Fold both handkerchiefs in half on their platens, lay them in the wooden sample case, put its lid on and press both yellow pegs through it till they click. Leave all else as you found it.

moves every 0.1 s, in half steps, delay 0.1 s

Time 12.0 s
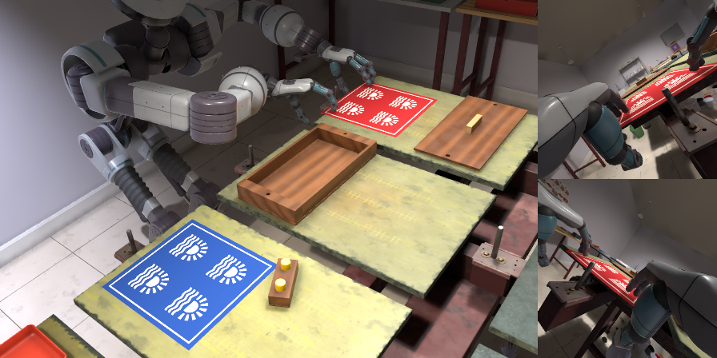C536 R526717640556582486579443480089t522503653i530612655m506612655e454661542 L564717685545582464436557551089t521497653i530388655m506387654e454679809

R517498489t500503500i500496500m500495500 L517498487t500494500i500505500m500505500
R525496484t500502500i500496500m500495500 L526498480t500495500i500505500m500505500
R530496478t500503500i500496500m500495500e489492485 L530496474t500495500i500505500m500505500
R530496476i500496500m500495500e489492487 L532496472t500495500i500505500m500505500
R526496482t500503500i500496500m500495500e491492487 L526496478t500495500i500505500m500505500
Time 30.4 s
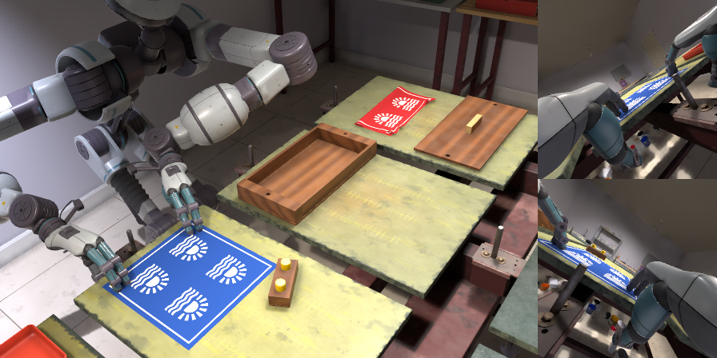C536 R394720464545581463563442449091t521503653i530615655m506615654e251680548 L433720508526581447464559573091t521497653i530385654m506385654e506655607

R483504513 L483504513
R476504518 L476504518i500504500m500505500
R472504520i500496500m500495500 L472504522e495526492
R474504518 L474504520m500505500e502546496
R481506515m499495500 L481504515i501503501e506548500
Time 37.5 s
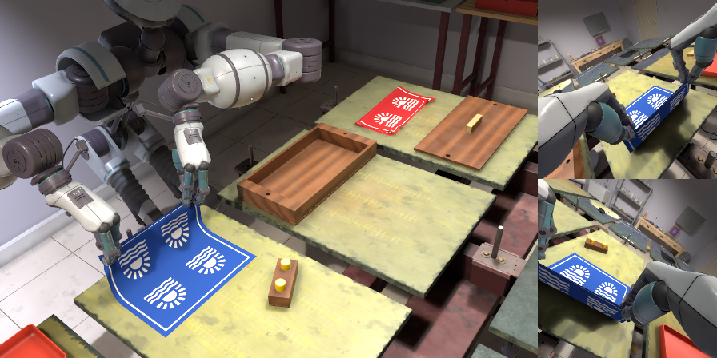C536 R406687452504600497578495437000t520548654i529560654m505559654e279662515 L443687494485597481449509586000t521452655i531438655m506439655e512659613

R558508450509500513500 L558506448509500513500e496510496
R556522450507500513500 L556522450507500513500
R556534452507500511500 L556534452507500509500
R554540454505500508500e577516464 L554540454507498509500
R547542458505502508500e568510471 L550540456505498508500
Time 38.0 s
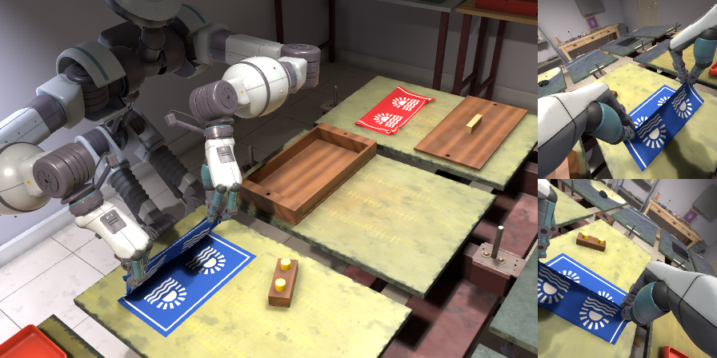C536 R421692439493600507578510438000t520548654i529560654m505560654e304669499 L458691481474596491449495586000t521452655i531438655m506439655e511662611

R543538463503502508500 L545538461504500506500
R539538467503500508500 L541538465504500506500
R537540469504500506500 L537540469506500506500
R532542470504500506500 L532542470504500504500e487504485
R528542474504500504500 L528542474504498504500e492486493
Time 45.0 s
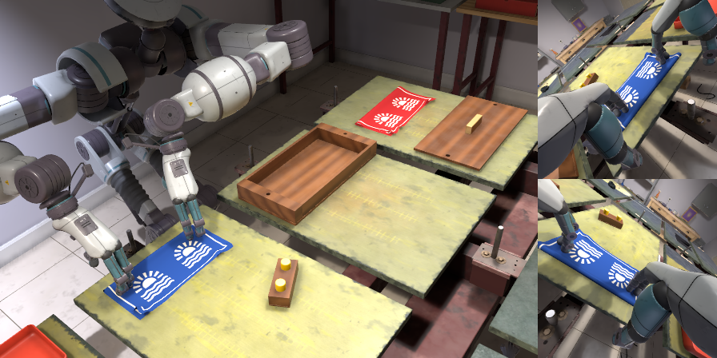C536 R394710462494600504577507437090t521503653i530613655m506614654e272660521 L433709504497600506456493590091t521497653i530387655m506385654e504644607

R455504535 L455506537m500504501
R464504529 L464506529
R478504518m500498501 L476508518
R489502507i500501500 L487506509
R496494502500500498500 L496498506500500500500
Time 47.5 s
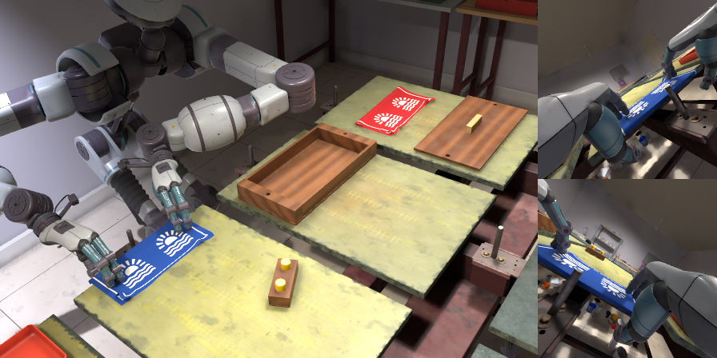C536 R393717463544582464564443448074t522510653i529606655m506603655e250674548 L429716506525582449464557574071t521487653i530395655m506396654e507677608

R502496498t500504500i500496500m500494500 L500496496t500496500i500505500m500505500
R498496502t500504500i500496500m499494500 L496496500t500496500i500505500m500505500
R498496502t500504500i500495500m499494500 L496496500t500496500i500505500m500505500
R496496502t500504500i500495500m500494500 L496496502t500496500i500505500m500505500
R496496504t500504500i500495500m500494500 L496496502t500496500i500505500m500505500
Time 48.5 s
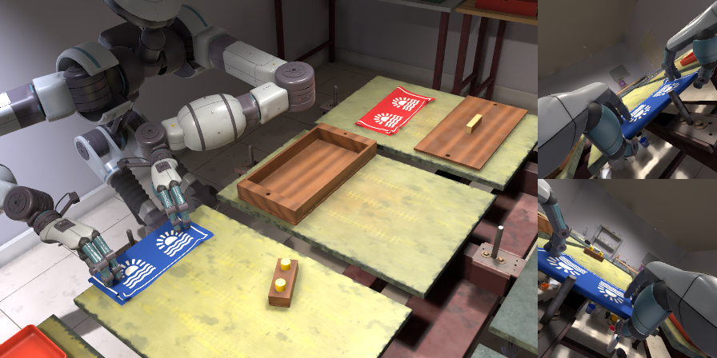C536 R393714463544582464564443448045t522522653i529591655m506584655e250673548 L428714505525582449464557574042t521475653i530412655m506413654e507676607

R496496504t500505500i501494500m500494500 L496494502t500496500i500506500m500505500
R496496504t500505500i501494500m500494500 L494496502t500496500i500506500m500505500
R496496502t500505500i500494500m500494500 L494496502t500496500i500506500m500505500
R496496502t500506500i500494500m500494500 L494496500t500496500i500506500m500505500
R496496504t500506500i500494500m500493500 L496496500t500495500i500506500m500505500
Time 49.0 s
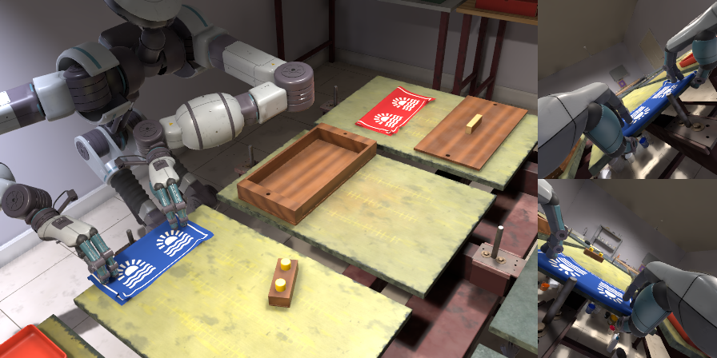C536 R392713464544582464564443448030t522529654i530583655m506576655e250672549 L427713505525582449465557574029t522470653i530420655m506420655e506676606

R496496504t499506500i500494500m500493500 L496496502t500495500i500506500m500505500
R496496504t499506500i500494500m500493499 L494496502t500495500i500506500m500505500
R498496504t500506500i500494500m500493499 L494496502t500495500i500506500m500505500
R496496504t500506500i500494500m500494500 L496496502t500495500i500506500m500505500e494516498
R496496504t500506500i500493500m500495500 L496496502t500495500i500507500m500505500e496528500
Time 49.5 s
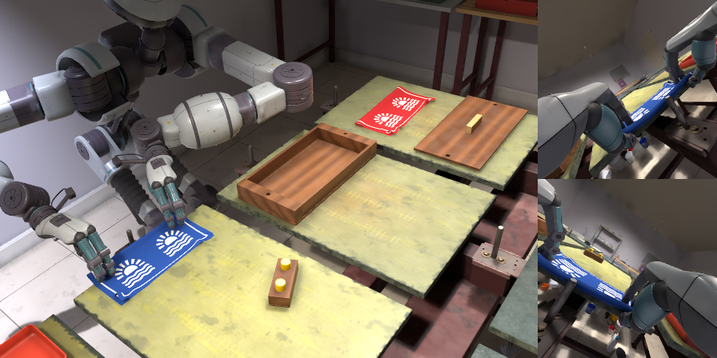C536 R391712465544582464564443448011t521537654i530573655m506565655e249671551 L425712505525582449464557574014t522463653i530430655m506428655e505676605

R496496504t500506500i500493500 L496498502t500495500i500507499m500505500e494528500
R498496504t500506499i500493499 L494496502t499495500i500507499m500505500e496522500
R496496504t500507500i500493499 L494498502t499495500m500505500e496510498
Rt500506500 L496498500t500495500m500505500
Rt500506500 Lt500494500m500504500
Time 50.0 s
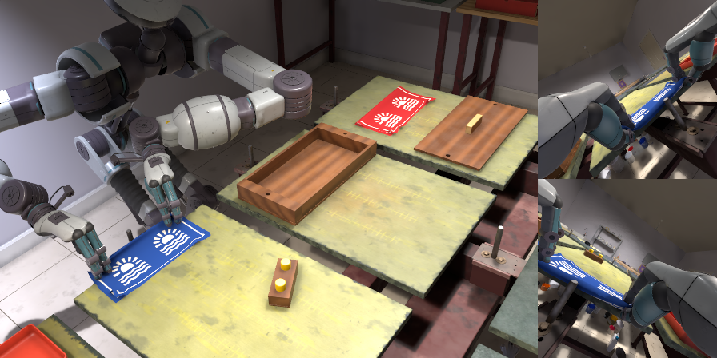C536 R390711466544582464564443448000t521546653i530564655m506560655e248670552 L424711506525582449465557574000t521457654i530438655m506435655e504682605

Rt500508499 Lt500493499
Rt500508498i499494498m500499499 Lt500492499
R500492496504500502500t501513495i499490496m500497498 L504492498502500504500t500493498i499505498m500502499
R503480490507500509500t501518493i499486495m501495497 L506480494507500511500t501488496i499509497m500504498
R509466487511500515500 L513468491513500515500t502482494i499513495m500506497e509476507
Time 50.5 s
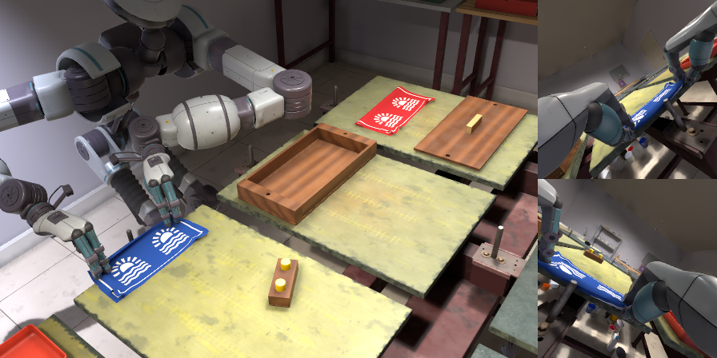C536 R389710466544583465564444448000t521547654i530564655m505560654e248668552 L424710505524582449464557574000t521454654i530436655m506439655e504682605

R515458485513500517500 L517460487515500517500e511460507
R519456485515500517500 L519456485513500517500i499513495e509468507
R519462483513500515500 L519462483513500515500
R515474487509500511500 L515474487509500511500
R506488494 L508488495t502482494
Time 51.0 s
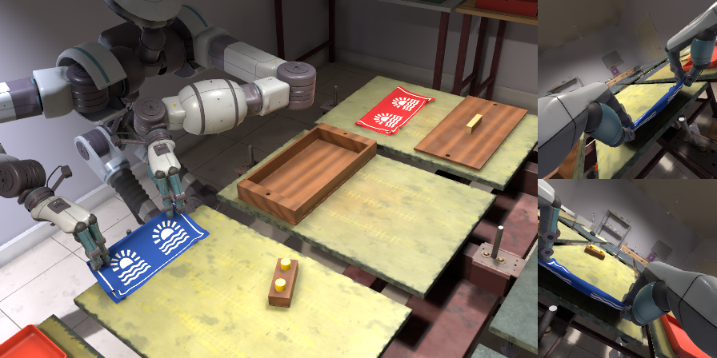C536 R393701462531592475571460442000t521547654i531563655m506560654e255653542 L428700502511591459456541580000t521454654i529436655m506441654e507675607

hold
hold
L498500500
hold
hold
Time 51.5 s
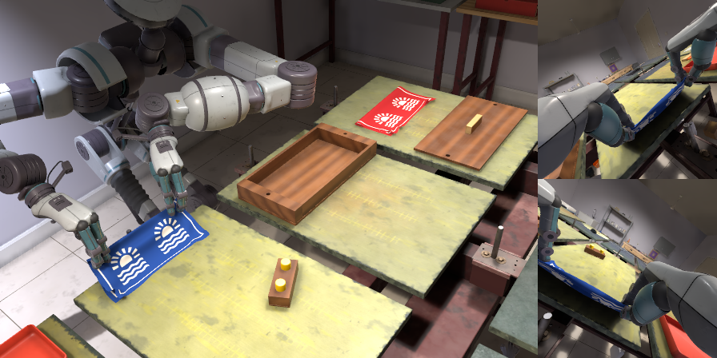C536 R393699462529593476572463441000t521547654i531563655m506560654e256653541 L428699502510592461455539581000t521454654i529436655m506441654e507675607

hold
hold
hold
R506490500 L506490498
R516478501502500502500 L514478499502500502500
R528462502504500504500 L528462502504500504500
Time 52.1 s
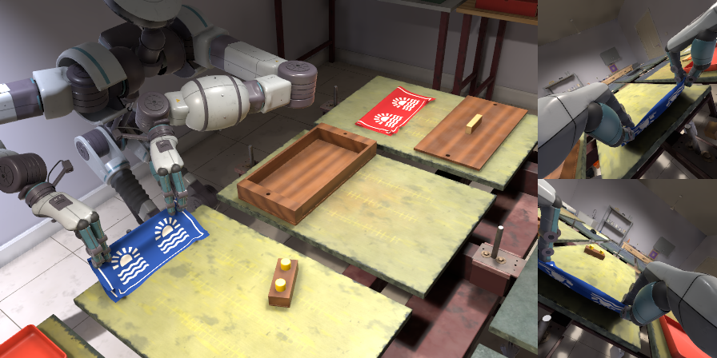C536 R394698462529593477572463441000t521547654i531563655m506560654e256653540 L429697501510592461455539581000t521454654i529436655m506441654e508675608

R538448503506500506500 L540448505506500506500e522472522
R550432506507500509500 L550434506507500509500e528462528
R558424507507500509500 L558424507507500509500e530464532
R563426511507500509500 L563426509507500509500e531472537
R567436517505500508500 L567438515507500509500e535476543
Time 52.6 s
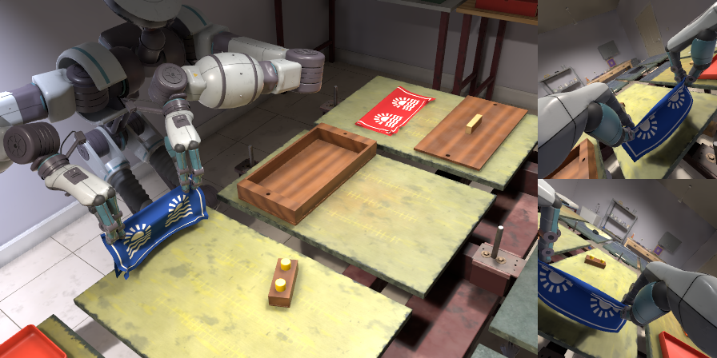C536 R408679464522596483574472439000t521547654i531563655m506560654e269658524 L443679504502594467453530583000t521454654i529436655m506441654e515666616

R574452528505500508500 L574454528506500506500e538484551
R581468539504500506500 L579468540504500504500e545498564
R588482549502500504500 L586482549504500504500e548506574
R592494555502500504500 L592492555504500504500e550512584
R594498558504500504500 L594498558504500504500e547516588
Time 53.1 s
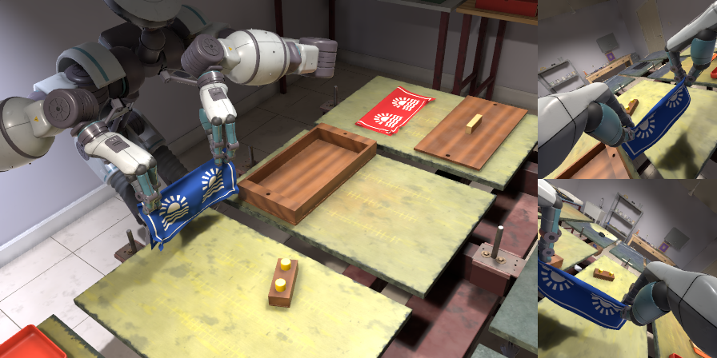C536 R430672475517598486576478438000t521547654i531563655m506560654e293665505 L465671515498596471452525584000t521454654i529436655m506441654e527666634

R594496558 L594498558e543516590
R594498558502500502500 L594498558504500502500e539514591
R594498560502500504500 L592498559504500504500e535512593
R594496560502500504500 L592498559504500504500e529512591
R594498560504502504500 L594498558e523512588
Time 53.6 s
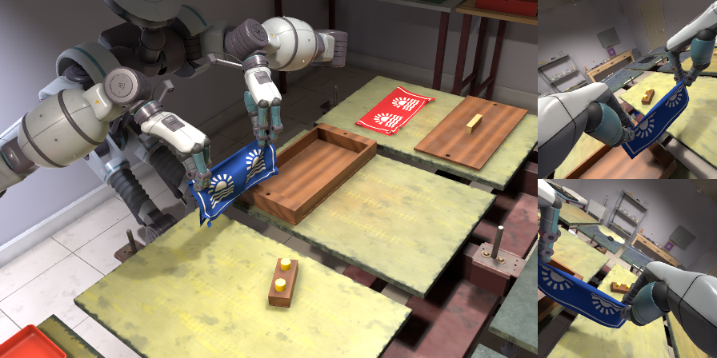C536 R453671490514598489576482438000t521547654i531563655m506560654e318670494 L487671530495596473451521584000t521454654i529436655m506441654e535669654

R594498558 L594496558502502502500e519510590
R594498558502500502500 L592498559504502504500e515508585
R594498558502500504500e621494490 L592496559504500504500e511508583
R594498558502500504500e619490497 L594498558e508506579
R594496560502500502500e616488503 L594498558502500502500e504506577
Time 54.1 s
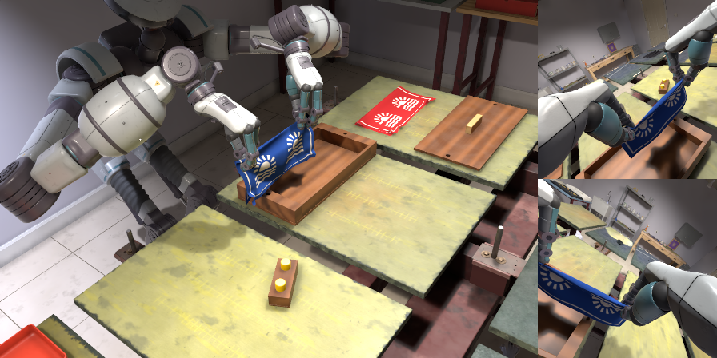C536 R478670506511599491576486437000t521547654i531563655m506560654e351670489 L512670547492597475451518585000t521454654i529436655m506441654e540672678

R590498557502500502500e612490509 L590498557504500504500e502506570
R580496550502500502500e599490512 L582496551e499502560
R569498544502500502500e583492515 L569498544502500502500e498502548
R548498530 L548498530e499500536
R529500518 L529500518502500500500
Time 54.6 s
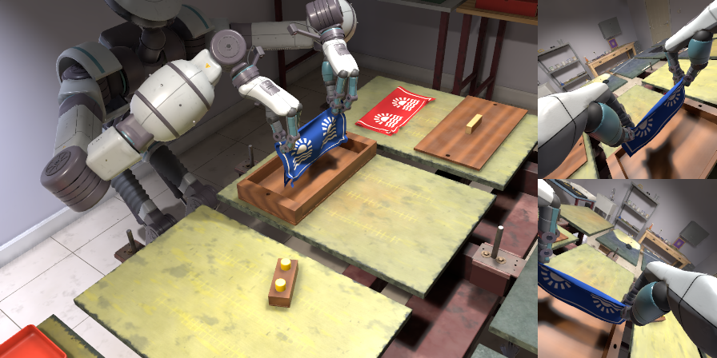C536 R500670520508599493577489437000t521547654i531563655m506560654e380667491 L534669561489597477451515586000t521454654i529436655m506441654e541673696

R513500507 L513500507
hold
R500500500 L500500500
hold
hold
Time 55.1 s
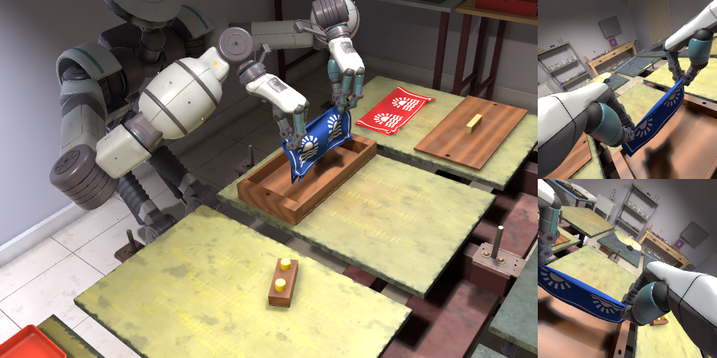C536 R502669522508599493577489437000t521547654i531563655m506560654e385667493 L537669562489597478451514586000t521454654i529436655m506441654e541673699

hold
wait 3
L500498502
hold
hold
hold
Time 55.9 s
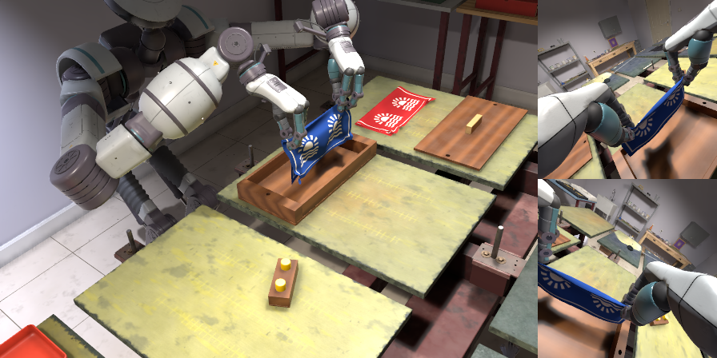C536 R502669522508599493577489437000t521547654i531563655m506560654e385667493 L537669563489597478451514586000t521454654i529436655m506441654e541673699

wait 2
R504528494 L504528494
R507556489498500498500 L507556489498500498500
R509570489e480534496 L507570489498500498500
R505564492498500498500e478528496 L505564492496500498500
R498552502496500496500 L500554502496500496500
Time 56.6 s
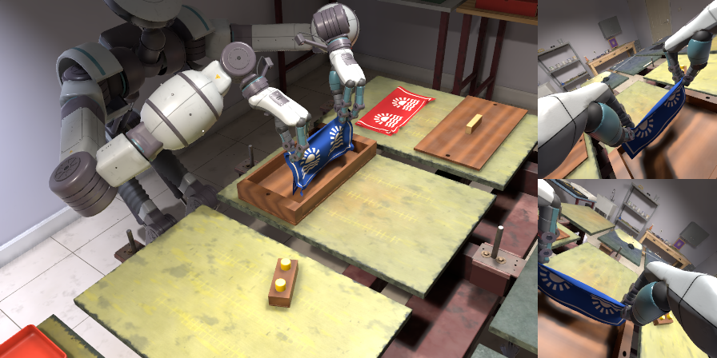C536 R504679520509599492576488437000t521547654i531563655m506560654e383672492 L538679561490597477451515586000t521454654i529436655m506441654e540678700

R491548507496500496500 L493546509496500496500
R483538515496500494500 L483538515494500496500
R474538522496500494500 L472536522494500496500
R466538529494500494500 L466538529496500494500
R463542531494500496500e470518498 L463540531496500494500
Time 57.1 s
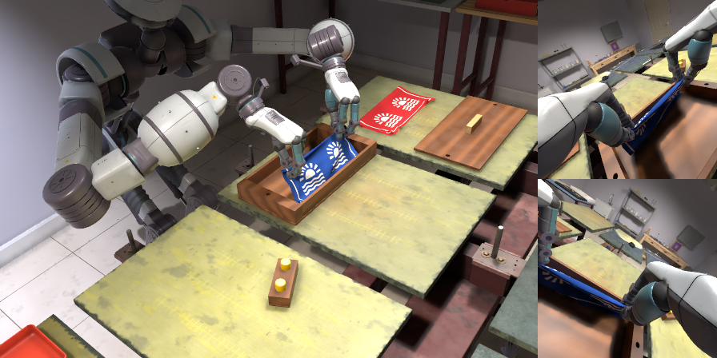C536 R501692523514598489576482437000t521547654i531563655m506560654e377679491 L535691563494596473452521585000t521454654i529436655m506441654e538685708

R466544529496500498500e472516498 L465544531496500496500
R470542526498500498500 L468544528496500498500
R476536520 L476536520e492508529
R481530515 L483530515
R487522511 L487522511
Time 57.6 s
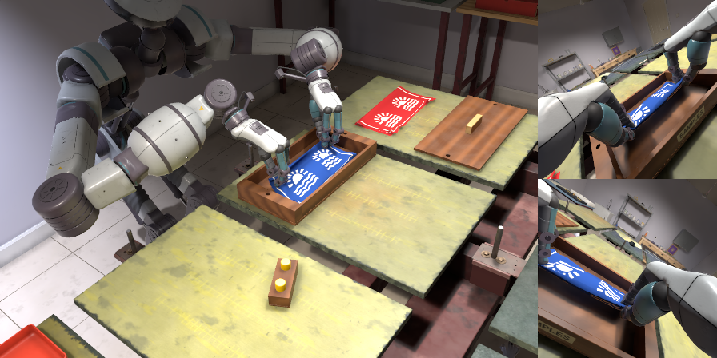C536 R492703530517597486575477438000t521547654i531563655m506560654e369685491 L526702571498595470453526584000t521454654i529436655m506441654e535690718

R491518507 L489518507
R496510504 L496508504
hold
hold
hold
hold
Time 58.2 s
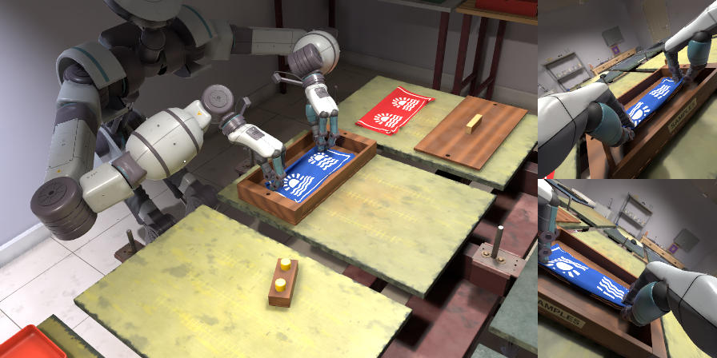C536 R490706532517598486575478438000t521547654i531563655m506560654e368687491 L524706572498595470453525584000t521454654i529436655m506441654e535691721

R500502502504500504500m500496498 L500502500506500506500m501503498
R498502504509500511500t501512496i499493497m500501499 L498502502511500513500t501488496i500507497m500498499
R496500504515500517500t500501498i499507501m500510500 L496500504515500517500t501499498i501493501m500490500
R496498504518500522500t500494499i499509499m500515500 L496500506517500519500t500506499i500488499m500485500
R496496504518500522500t501493499i500516501m500514501e520482500 L496498506519500520500t500508500i500485500m500486501
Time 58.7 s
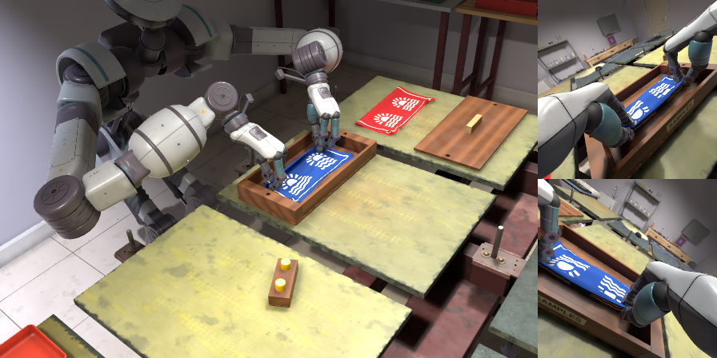C536 R489707533508600494577490436000t520546653i530564655m506565654e370686491 L523706573488597478451514586000t521452653i530433655m506435654e535689718

R494492504518500522500i500516500 L496494504518500522500i500492499
R496486504518500522500t500497500i500507499 L496486502518500522500
R500478500517500519500i500500499 L500476500517500519500
R504460496509500513500 L504460498511500511500i500501500e508476471
R504446496504500504500 L504448496e508470479
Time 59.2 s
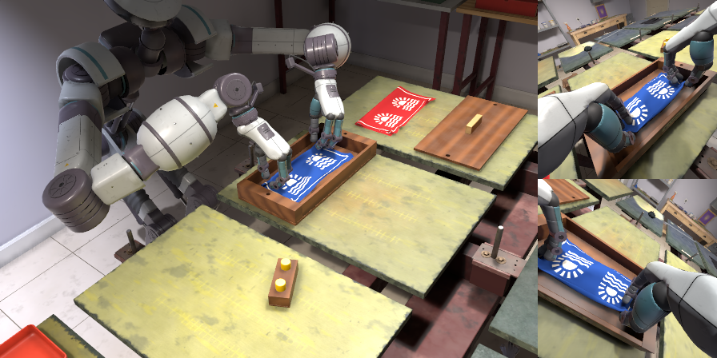C536 R487703534489599510576515437017t521539653i530577654m506576655e376682492 L521702575470595493450491586016t521460653i530423654m506424654e538686711

R502448500i500499500 L502448498e505472484
R502456502 L500456502e504480494
R511454513498498500500e522464502 L511456513
R522452528500496500500e526442502 L524452528502498498500
R538464551500492498500e543448509 L540464551502494496500
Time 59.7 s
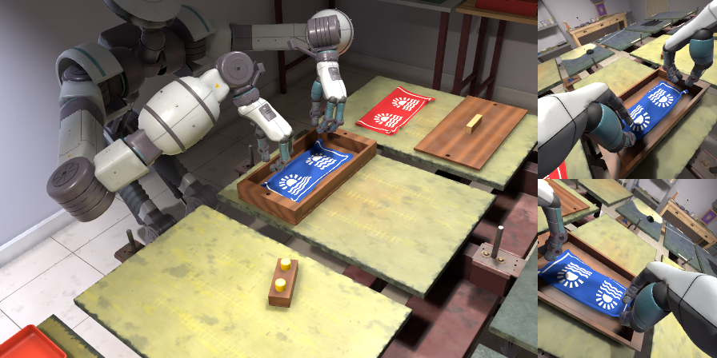C536 R489689535488599510577516438016t521540653i530576655m506576655e381674492 L523689576470595494450490586016t521460653i530424654m506424654e539679708

R549484570498490498500 L550482572504492494500
R558496581498488498500 L560496581504492494500
R562500583500488498500 L564502583504490494500
R562504581500488498500e584494535 L564504583506490494500
R560502581498488498500e579488536 L561502585507492492500
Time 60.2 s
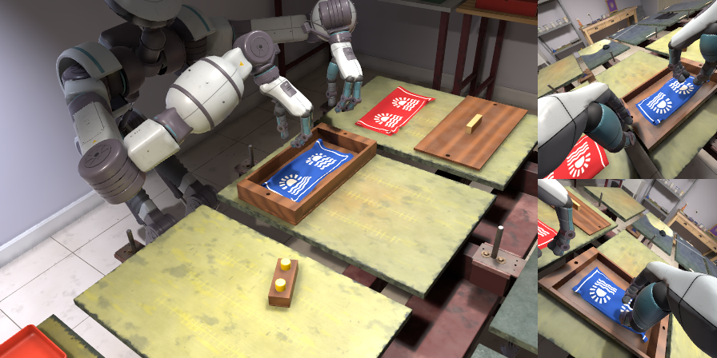C536 R503686555488599508583514446016t521540653i530576654m506576655e399667497 L538685597475597495443489581016t521460653i530424654m506424654e536676724

R560502583498488498500e577490538 L561500585505492492500
R561502585500488498500 L561500585505490492500
R562502583500488498500 L563502585507490492500e471482568
R562502583498488496500 L564502583506490494500
R560502583498488496500 L562502583504490494500
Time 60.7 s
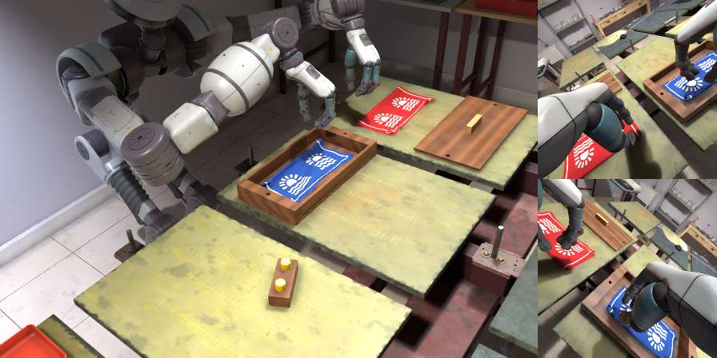C536 R520686578488599506589513455016t521540653i530576654m506576655e421665509 L555686620482598498435489575016t521460653i530424654m506424654e528672744

R560502583500486496500e564486551 L561504585507492492500
R560502583500486498500e554454548 L563502585507492492500
R560502583500488498500e554456552 L562500583505490492500
R560500583500488496500e558480559 L561500585505490492500
R560502581500488496500e557496561 L562502583507490492500
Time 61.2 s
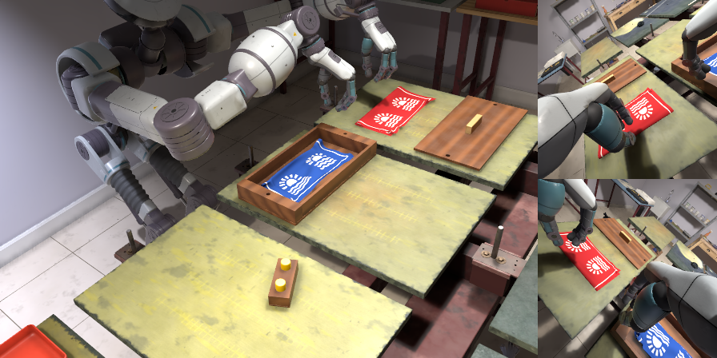C536 R536687601489599504593511466016t521540653i530576654m506576655e438658524 L572686644488599502428490569016t521460653i530424654m506424654e520669759

R558502577500488496500e553494562 L560502579507492492500
R555502571500490496500 L554502573504492494500
R540500555500492496500 L542500555502494494500
R523504534500494498500 L525502536502496496500
R511500513 L511500515
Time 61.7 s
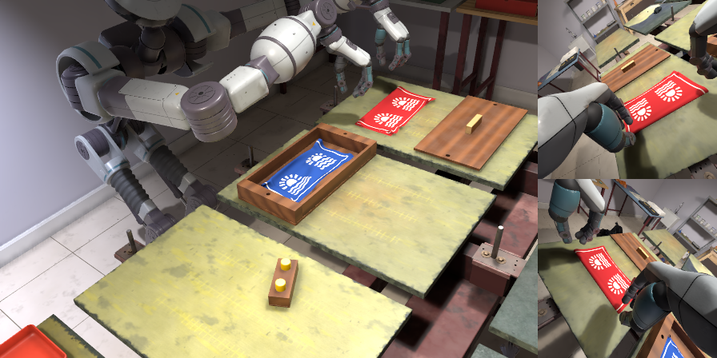C536 R549687620491600502596509475016t521540653i530576654m506576655e452657540 L586687663492600505423491563016t521460653i530424654m506424654e513667768

R504500502500500498500 L504500502
hold
hold
L500500502
hold
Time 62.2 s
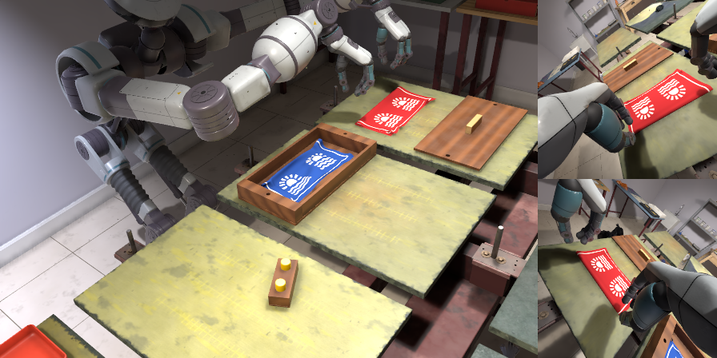C536 R550687621492600502597509476016t521540653i530576654m506576655e453657542 L587687664493600505423491563016t521460653i530424654m506424654e512667768

hold
hold
R502512498t500496500i500504500m500504500 L500510498t500503500i500497500m500497500
R502524498t500492500i500508500m500508500 L500522498t500507500i500493500m500493500
R502530496t500490500i500511500m500511500 L502530498t500510500i500490500m500490500
R502530496t500489500i500511500m500511500 L502532498t500511500i500489500m500489500
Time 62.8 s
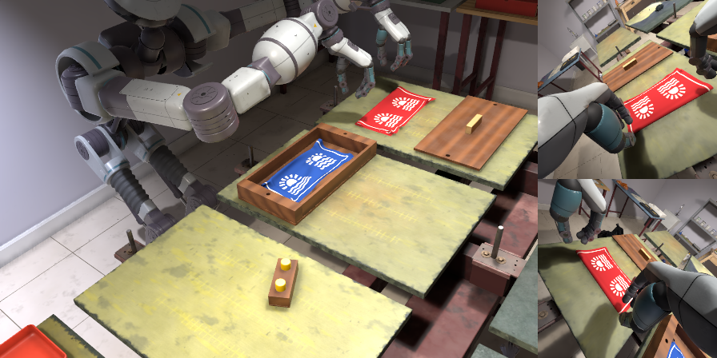C536 R550690620492600502597509476023t521536653i530580654m506580654e453658541 L587689664493600505423491563022t521463653i530421654m506421654e512667769

R502534498t500489500i500511500m500511500e498514496 L502536498t500511500i500489500m500489500
R502540498t500488500i500511500m500511500e498516496 L500540500t500511500i500489500m500489500
R502542498t500488500i500511500m500511500e498520496 L500542498t500512500i500489500m500489500
R502540498t500488500i500511500m500511500 L502540498t500512500i500489500m500489500
R502536496t500489500i500511500m500511500 L502536498t500512500i500489500m500489500
